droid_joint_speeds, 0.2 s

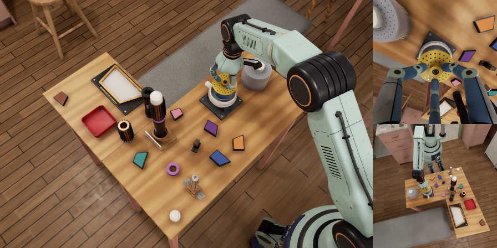R joints 35 44 73 5 57 -112, 489 -352 146, 0 0 -100, 27 96 0, 35, tips 0 -27 146, 21 12 147, -22 13 147. Torso joints 290. Base. Camera 299 296 1084, 21 -40 -89, -87 -50 2

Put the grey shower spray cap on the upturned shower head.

[0.24, -0.06, -0.27, 0.01, 0.34, -0.53, 0.62, 0.000, 0.008, 0.000, -0.005, -0.003, -0.001, 0.005, -0.002, -0.001, 0.000, 0.000, 0.000, 0.00]
